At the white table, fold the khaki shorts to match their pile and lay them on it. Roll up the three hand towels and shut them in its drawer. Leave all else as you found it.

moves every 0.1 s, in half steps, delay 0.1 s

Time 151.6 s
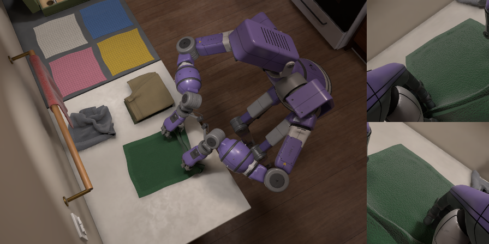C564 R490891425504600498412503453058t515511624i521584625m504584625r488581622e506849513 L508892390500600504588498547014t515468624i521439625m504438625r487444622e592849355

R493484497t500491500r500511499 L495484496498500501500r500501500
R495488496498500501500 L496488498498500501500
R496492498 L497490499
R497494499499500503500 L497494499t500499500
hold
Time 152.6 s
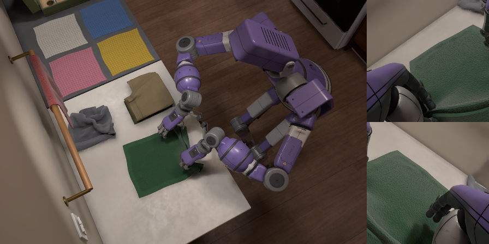C564 R489888424502600497412501453074t515502624i521592625m504591625r488592621e506848513 L507888389499600503589499547013t516468625i521440626m504438625r487445622e591848355

hold
L504506502t500499500m500501500r500501500
L511514505t500498500i500501500
L516520509
L518520509i500502500m500501500
L518522509r500501500
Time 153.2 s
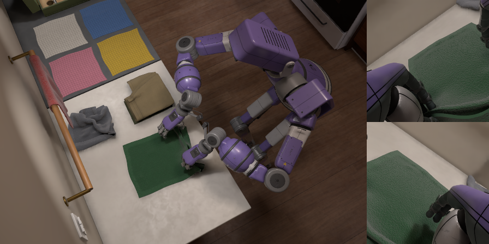C564 R489888424502600497412501453074t515502624i521592625m504591625r488592621e506848513 L510891390499600503589500547012t516467625i521441626m504439625r487445622e593850355

L517522508t499498499
L512516507m500501500r500502500
L506508506
Li500502499
L500500500
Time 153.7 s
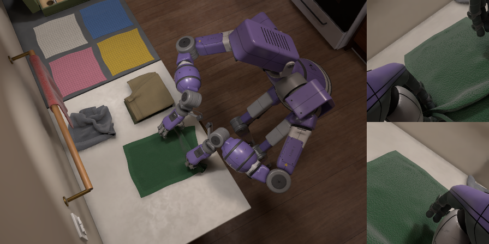C564 R489888424502600497412501453074t515502624i521592625m504591625r488592621e506848513 L513895392499600503588500547010t515466624i521442626m504440625r487447622e595852355

hold
Lt500499500i500501500r500499500
L500498500t500505501i500494501m500494501r500492501
L500496500t500516501i500483501m500484501r500481501
L500494500t500523500i500477500m500480500r500472500e499490496
